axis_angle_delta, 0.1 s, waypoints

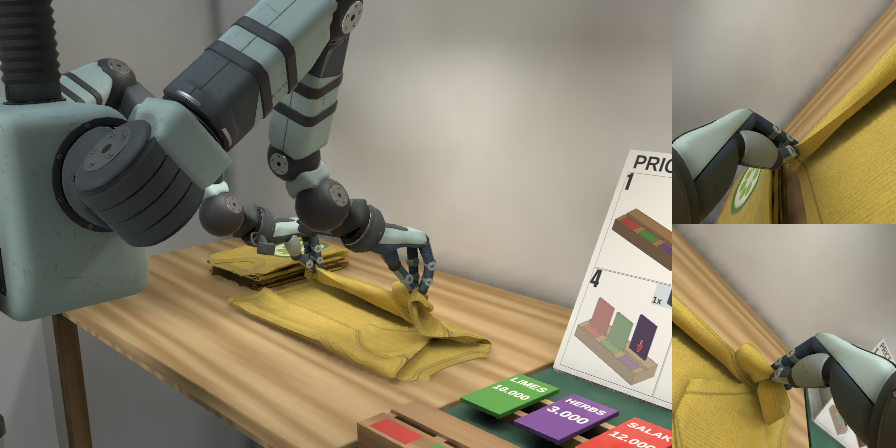R 511 -129 80, 29 -4 -96, 94 -15 30, 0, tips 11 36 105, 19 43 106, 3 45 106, -11 38 102. L 553 162 43, 44 -1 -90, -90 1 -44, 0, tips 14 -34 104, 19 -43 106, 3 -39 106, -11 -38 102. Base. Camera -318 -1037 465, 59 77 -23, 78 -62 -5

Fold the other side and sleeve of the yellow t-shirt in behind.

right position: -0.9 0.1 -1.2; rotation: -0.09 -0.40 -0.91 3.3; thumb: 0.7 4.0 -2.5; index: -0.4 -2.5 -1.4; middle: 0.2 -1.4 -0.7; ring: 0.0 0.0 0.0
left position: -0.2 -0.1 -0.2; rotation: 0.12 -0.99 0.00 2.2; thumb: 0.5 -3.6 -2.3; index: -0.5 2.5 -1.4; middle: 0.2 1.2 -0.7; ring: 0.0 0.0 0.0
base: 0.0 0.0 0.0
